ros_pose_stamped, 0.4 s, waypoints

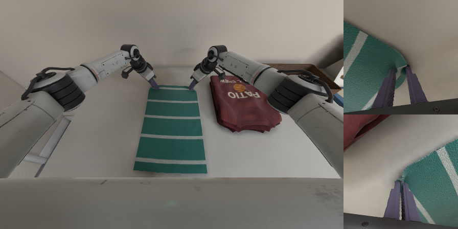R 679 -120 819, 25 26 -93, -73 68 -1, 5. L 686 104 819, 24 -27 -93, 75 66 0, 24. Base. Head 0 56. Camera 140 0 1312, 56 0 -83, 0 -100 0
right_pose: {position: {x: 0.6789, y: -0.1195, z: 0.8192}, orientation: {x: -0.393, y: 0.901, z: 0.071, w: 0.170}}
right_gripper: {position: 0.0048}
left_pose: {position: {x: 0.6859, y: 0.1037, z: 0.8187}, orientation: {x: 0.404, y: 0.896, z: -0.076, w: 0.169}}
left_gripper: {position: 0.0241}
base: {forward: 0.0000, left: 0.0000, turn_left: 0.000}
head: {pan: 0.001, tilt: 0.975}

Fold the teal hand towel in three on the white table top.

right_pose: {position: {x: 0.6797, y: -0.1202, z: 0.8173}, orientation: {x: -0.394, y: 0.901, z: 0.071, w: 0.168}}
right_gripper: {position: 0.0067}
left_pose: {position: {x: 0.6837, y: 0.1032, z: 0.8157}, orientation: {x: 0.407, y: 0.895, z: -0.077, w: 0.165}}
left_gripper: {position: 0.0169}
base: {forward: -0.0005, left: 0.0000, turn_left: 0.000}
head: {pan: 0.001, tilt: 0.967}
